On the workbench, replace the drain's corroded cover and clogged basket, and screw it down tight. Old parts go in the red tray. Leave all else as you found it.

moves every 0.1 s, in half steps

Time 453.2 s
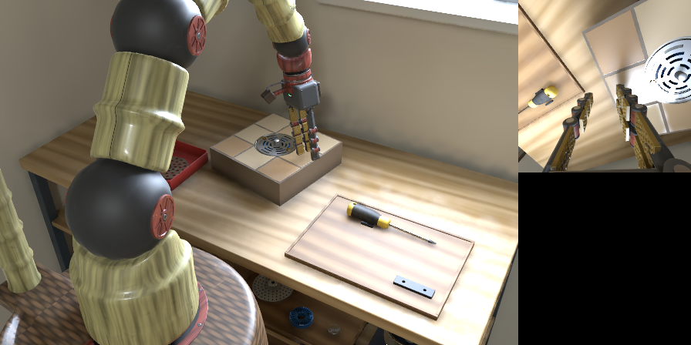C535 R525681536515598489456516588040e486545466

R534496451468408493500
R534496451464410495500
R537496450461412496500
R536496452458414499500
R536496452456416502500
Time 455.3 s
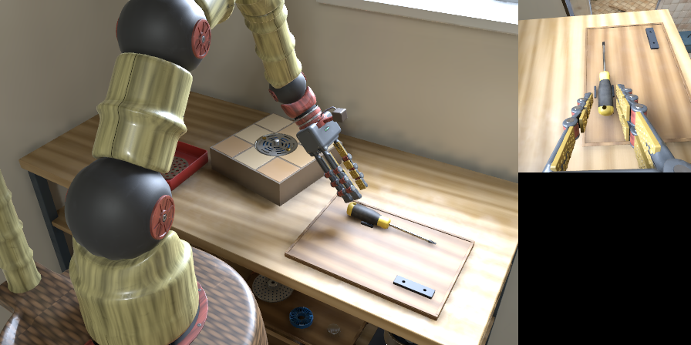C535 R549687504554577465445500416040e489550468

R527522480
R533532475
R527534483
R514536488
R503534492
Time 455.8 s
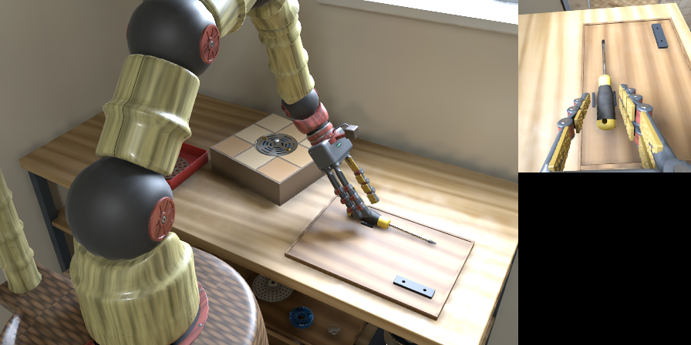C535 R555696500553577465445500417050e494555469

R500526497
R501518498
R500510497
hold
R500498497
hold
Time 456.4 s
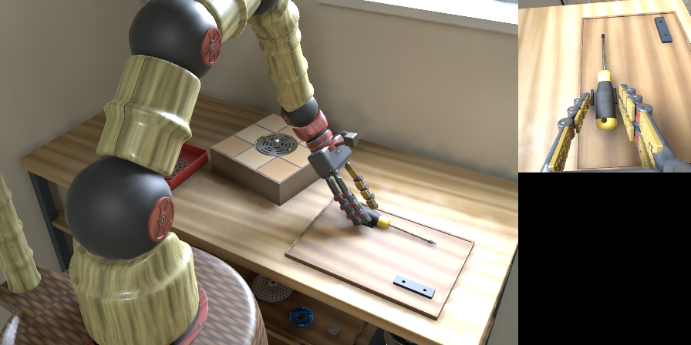C535 R555700500553577465445500416050e494559470

R500498497500500500479
hold
hold
hold
hold
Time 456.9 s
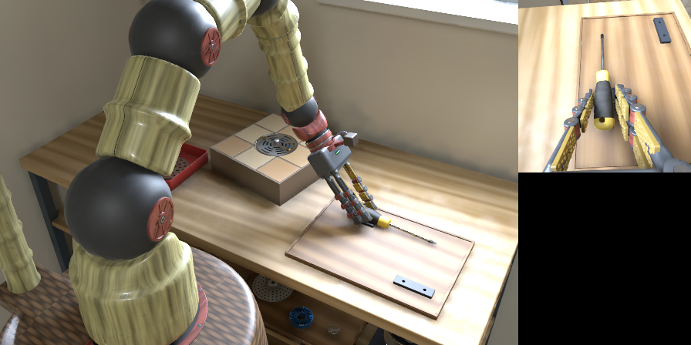C535 R554700499553577464445499417035e494559470

hold
hold
hold
R501496496502500501494
R504476495507500508500
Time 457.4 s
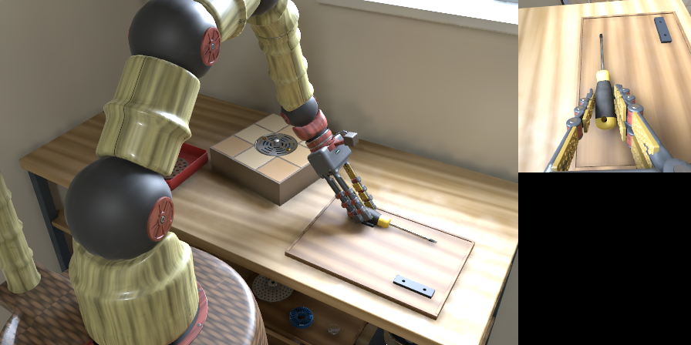C535 R554700500553577465445500416033e494559470

R505452494513500517500
R508426493520500530500
R507416490525502541500
R509410492530500550500
R512412491534500555500
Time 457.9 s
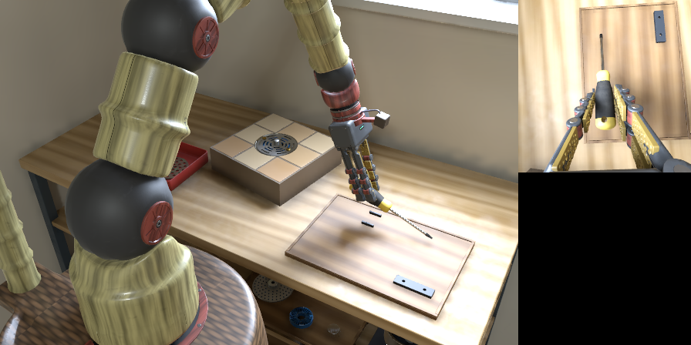C535 R556682498525595483445500416032e500538455

R513414492536500556500
R512418494537500557500
R510424493539500561500
R510430493541500565500
R509446494543498566500
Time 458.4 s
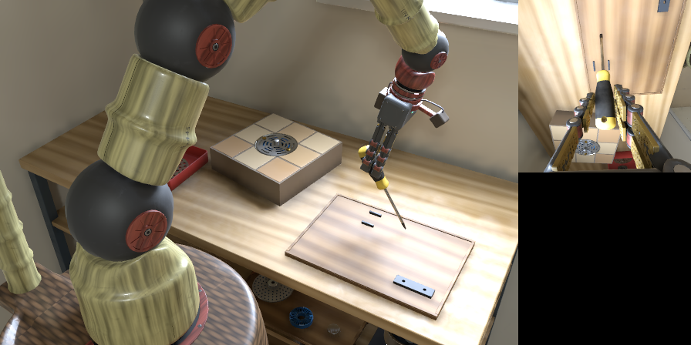C535 R558663497474595516444499417032e515527435

R508464496544498565500
R505484496542500558500
R505496496535500551500
R500502497524500535500
R498500499513500517500
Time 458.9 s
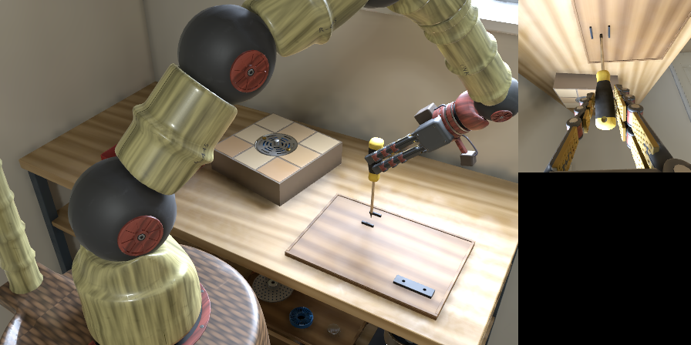C535 R560662496439568540445500417032e534542428

hold
R494494498
hold
hold
hold
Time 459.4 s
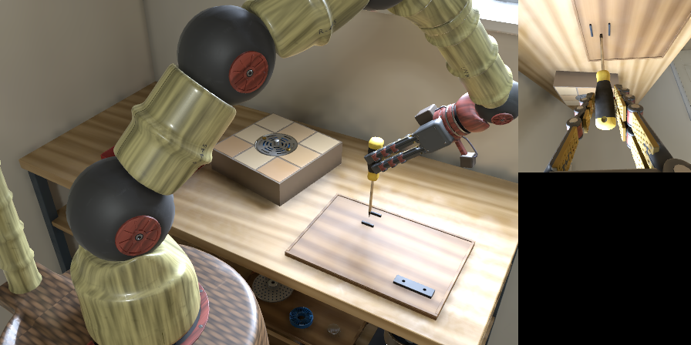C535 R560661496439568541445500417032e535543428

R496498502
R493498502
hold
hold
hold
R498498499
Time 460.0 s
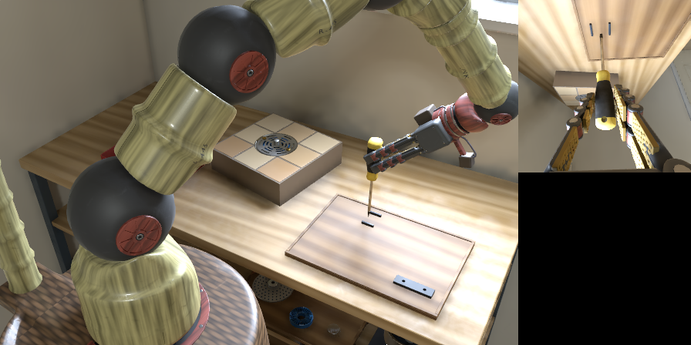C535 R559662496439568541445500417032e535543428

R498502499
R498506499
R496508499
R496508499
R496508499
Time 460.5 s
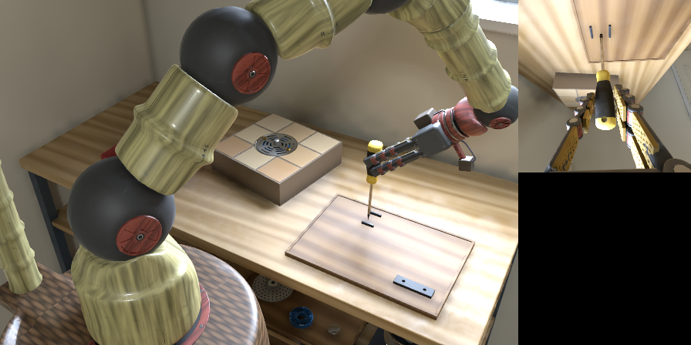C535 R560664496439568541445500417032e536545428

R497496498
hold
hold
R497496500
hold
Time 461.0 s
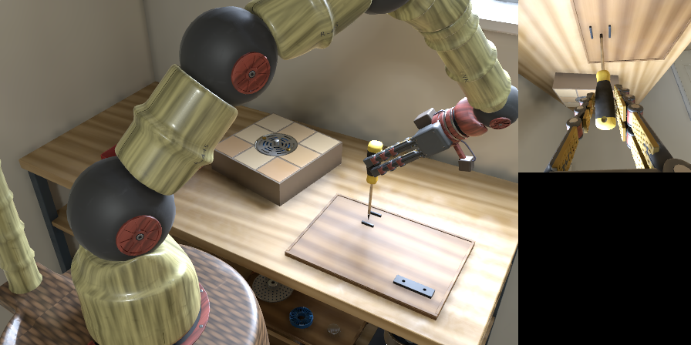C535 R560664496439568540445500417032e536545428

hold
R496496499500500497500
R496496499494500488500
R497496500485500477500
R497498500478500469500
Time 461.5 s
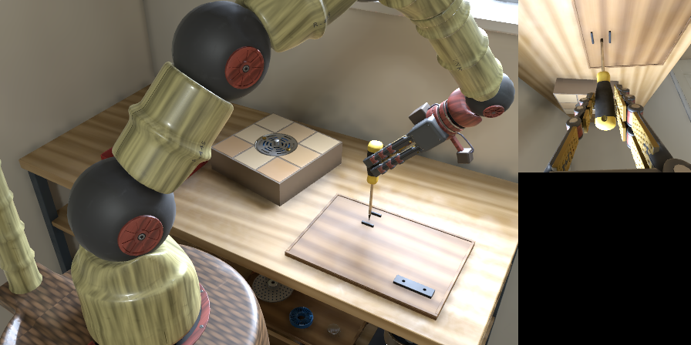C535 R560663496446576536445500417032e532541429

R494498501478500466500
R496502499479500467500
R498504499479500467500
R498504499479500467500
R496506499479500467500
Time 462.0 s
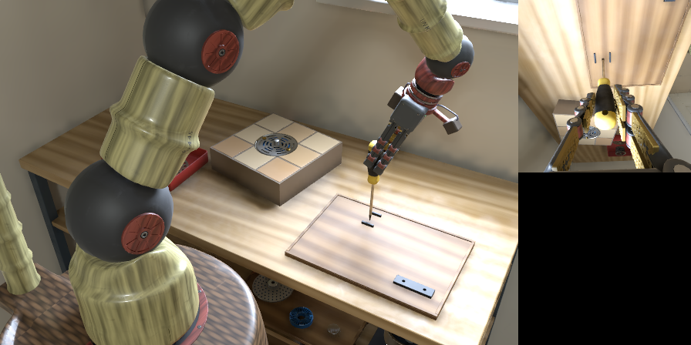C535 R560663497470594519445500416031e520530432

R494508498479500467500
R492508497478500466500
R492510497478500466500
R492510497479502467500
R494512495487502478500
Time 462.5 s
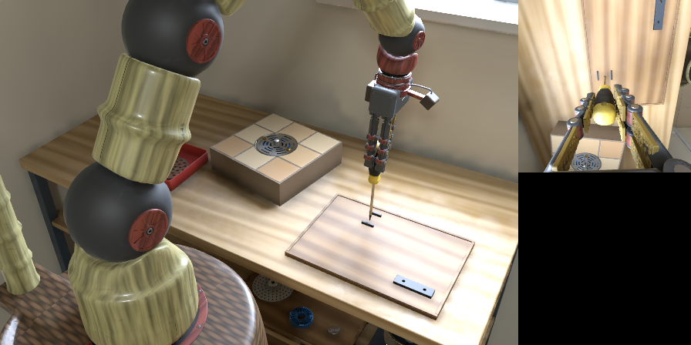C535 R559662497495600504445501417031e508524437

R495512494493500490500
R498512493
hold
R498512493499500502490
hold
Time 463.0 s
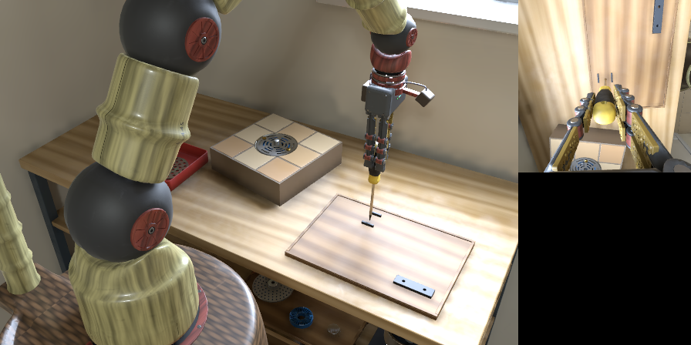C535 R559662498500600501445501417031e506523438

hold
hold
hold
hold
R498508493
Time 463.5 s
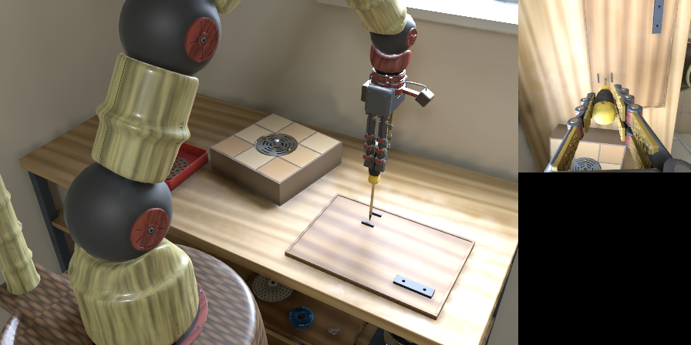C535 R559662498500600501445501417031e506523438

R498484493
R495452494
R487412508499510502500
R473394523500520503500
R448414554502534507500
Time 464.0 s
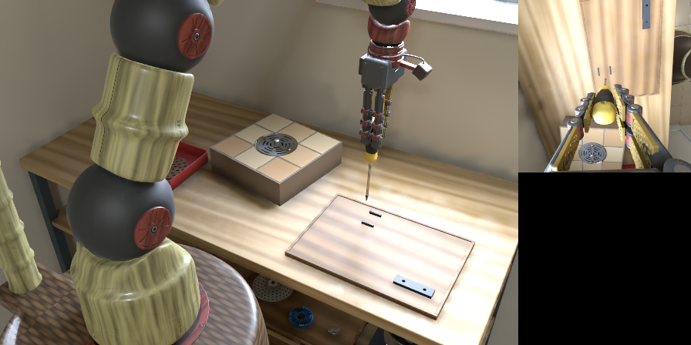C535 R557649499499600501440500420031e501517434

R425444584502546511500
R411476603501556516500
R408490611501562516500
R406498607501566516500
R406496604500568517500
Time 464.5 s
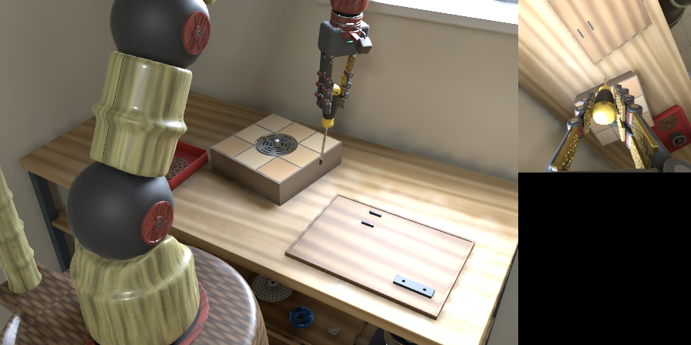C535 R534642527489599504407491463031e494520444

R406494604499570519500
R407494605497568518500
R407496605496564519500
R407498605497558518500
R417500595497550515500
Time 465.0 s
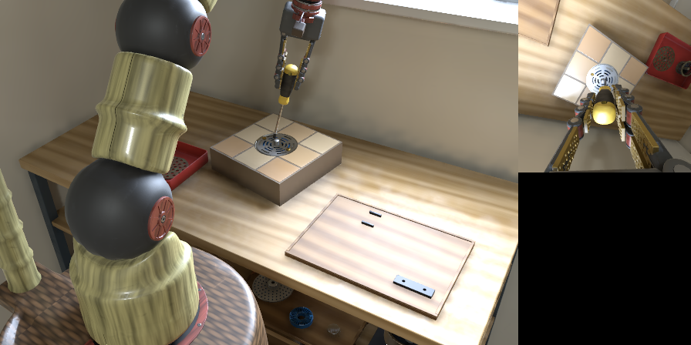C535 R511642555479597508404478518031e489529458

R428504581496538512500
R448516556498526509500
R467528535500516507500
R485520517501510506500
hold
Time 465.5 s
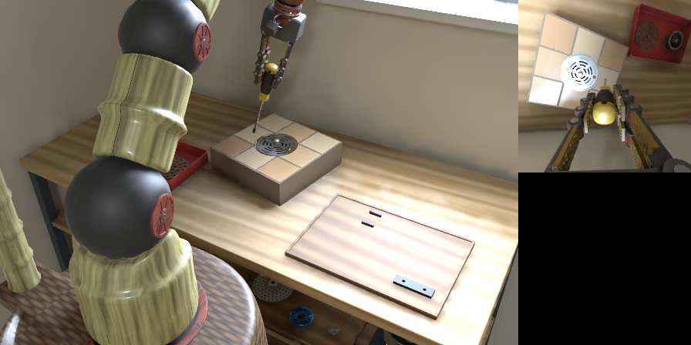C535 R501647566475596510410473535031e486538467

R500496497
hold
R501498496
R510496490
R521496481
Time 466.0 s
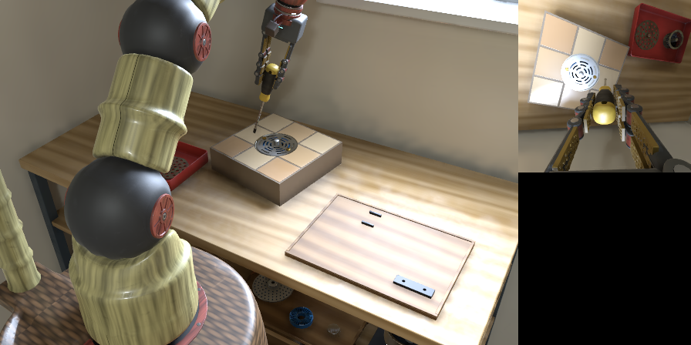C535 R501647566475596510410473535031e486538467

R526496475
R526496475
R518498479501498498500
R513502485
hold
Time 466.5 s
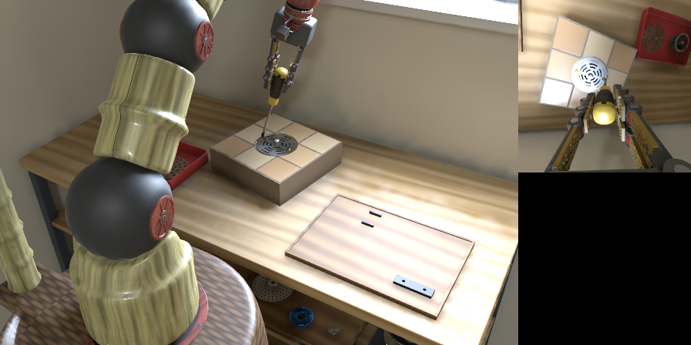C535 R507647561475596511410473534031e488536464

hold
hold
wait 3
R501494496
R502492494
hold
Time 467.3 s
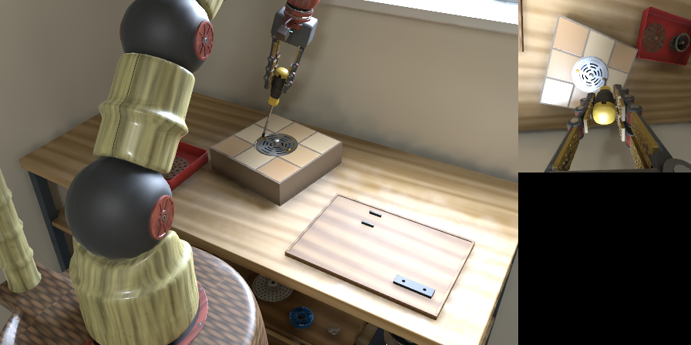C535 R507647561476596511410473534031e488535464

hold
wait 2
R500496497
R500498497
R500500497
R500502497
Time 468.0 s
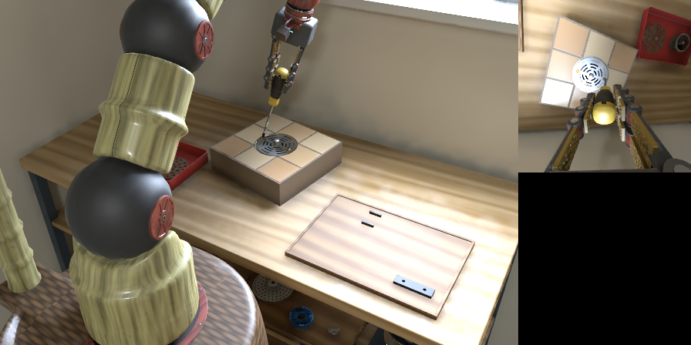C535 R507648561476596511410473534031e488536464

R500502497
R500504497
R500496497
hold
hold
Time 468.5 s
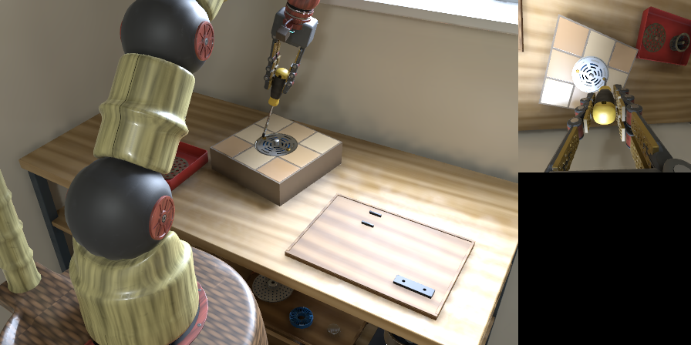C535 R507648561475596511410473534031e488536464

hold
hold
hold
R504496495
R505498494
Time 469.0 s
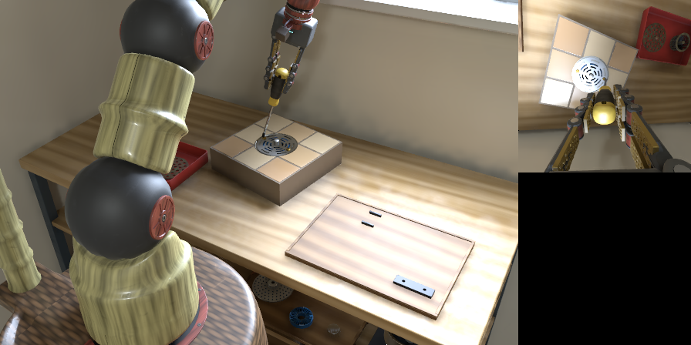C535 R507648561475596511410473534031e488536464

R508498493
R508498493
R508500493
R508498493
R508498493
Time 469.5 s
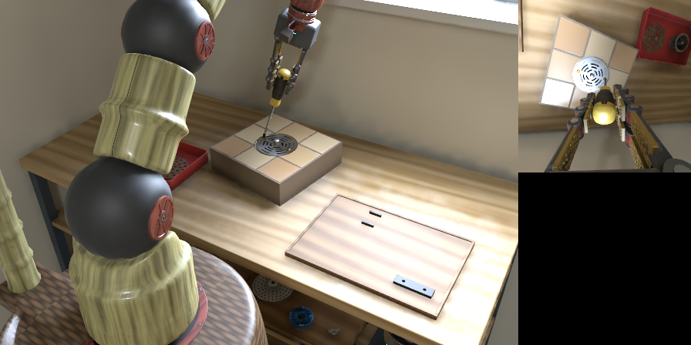C535 R508648560474596511410471534031e490536464

R506498495
R502496497
R500496497
R498496496
hold
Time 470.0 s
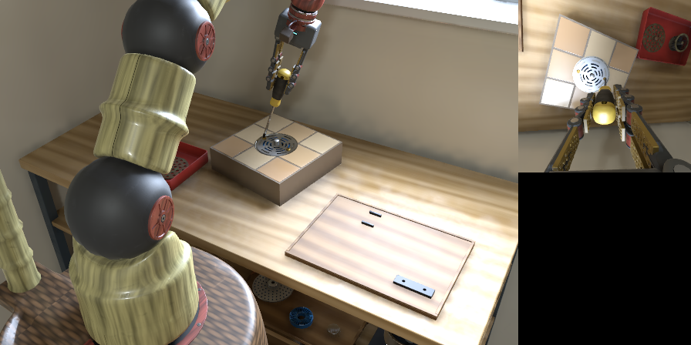C535 R508648560474596511410472534031e490536464

hold
hold
R499498494500510497500
R496498489500526497500
R490498483500536497500
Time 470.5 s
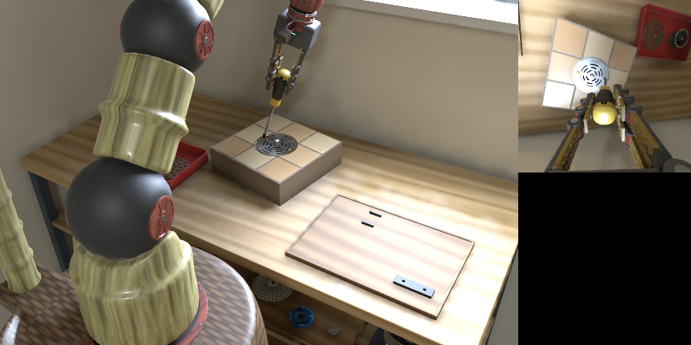C535 R508648560474596512412472538031e489534462

R489498482500540497500
R487500483498540499500
R488500486496540499500
R488500486496540502500
R486502485497540500500
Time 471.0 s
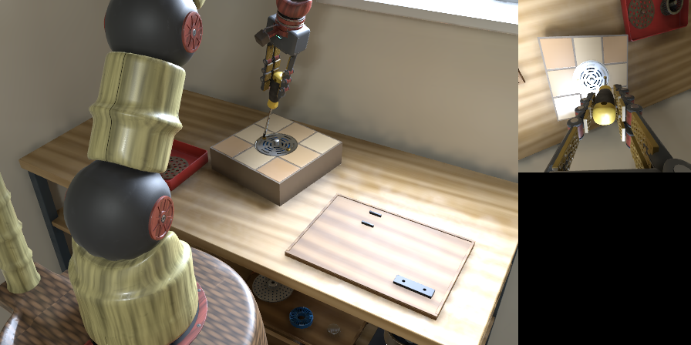C535 R505648556483596522433472569031e484527457

R485502487497540500500
R484500488497540500500
R482500491496540502500
R481500496494540501500
R480500500493538502500
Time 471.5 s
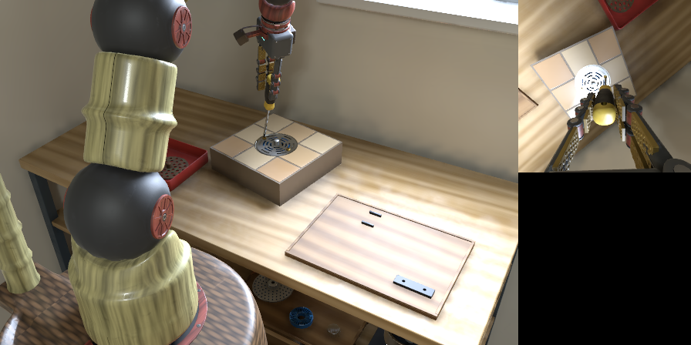C535 R501648555492596525462474589031e479522454

R480500503492538501500
R481500506490540503500
R481500509490540503500
R483502510490540503500
R484502511492540501500
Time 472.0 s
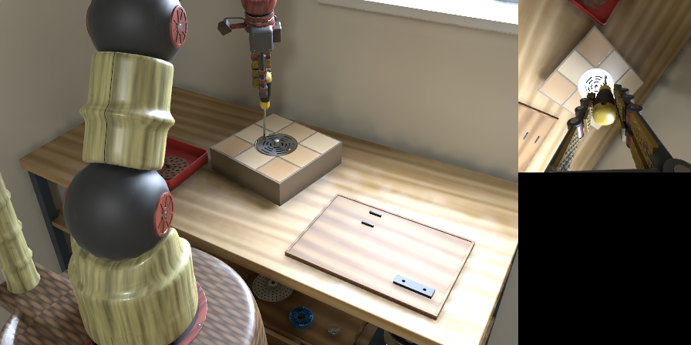C535 R496647557501598519496481598031e474523457

R487500510493540502500
R492500511492540504500
R496500509495532504500
R498500503498516503500
hold
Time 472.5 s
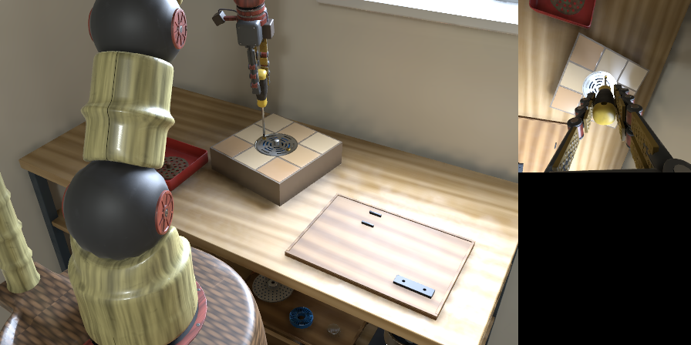C535 R494647561505599512524487596031e472527461

hold
hold
R502500511494514505500
R505500524484528508500
R508500533480540510500
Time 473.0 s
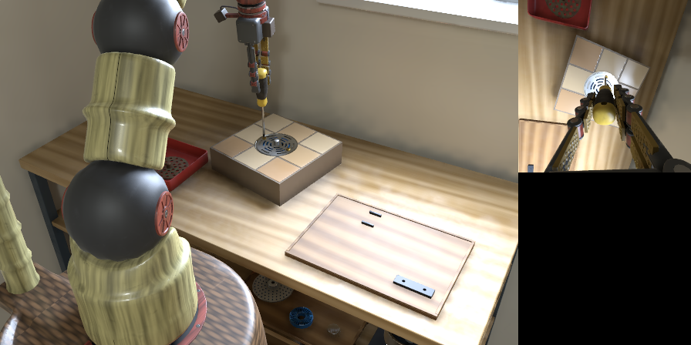C535 R495647563504600506534493594031e473531465

R508502533484550508500
R506502519492570504500
R504502505500588500500
R501502498504598498500
R502502497504594498500
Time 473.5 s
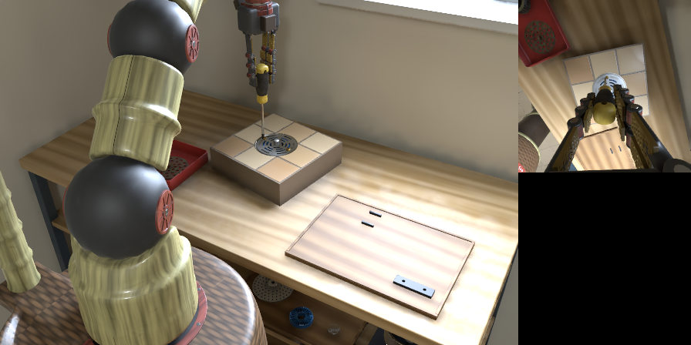C535 R496647568499600497584502555031e475541472

R501502498501562498500
R501502498500526500500
hold
hold
R502502494501534498500
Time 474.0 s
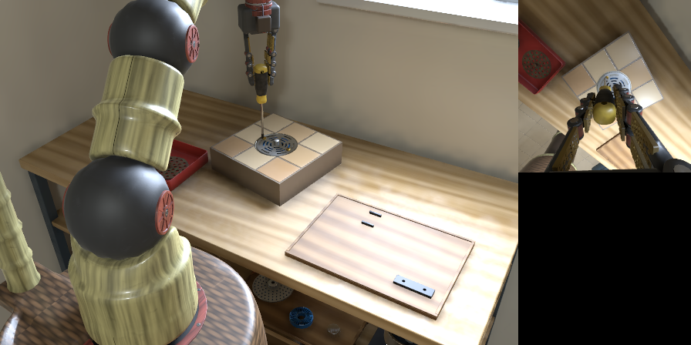C535 R496647568499600497596502529031e475541473

R502502497501562498500
R502502497500550500500
R502502497500520500500
hold
hold
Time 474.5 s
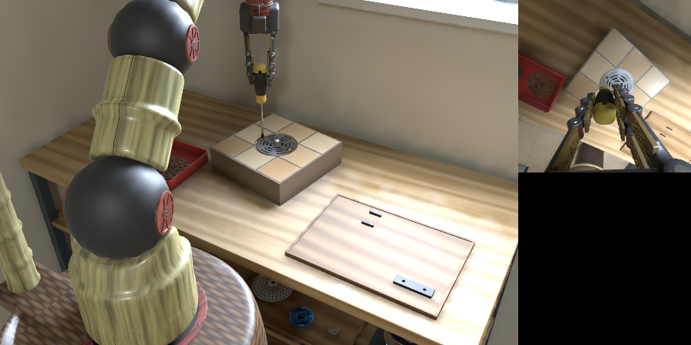C535 R496647568498600498600502499031e475541472

R500502493500492500500
R500500493500486500500
R501494496500488500500
R501486496500488500500
R499480494503460500500
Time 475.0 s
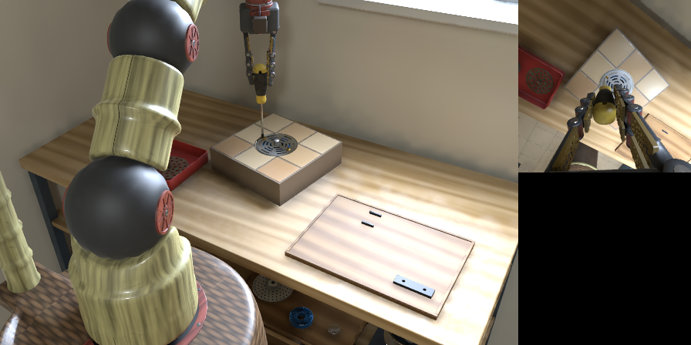C535 R496646568499600498600502507031e475540472

R497476490506428499500
R494480488507406498500
R492488487508398496500
R493494490508396496500
R494496491506396495500
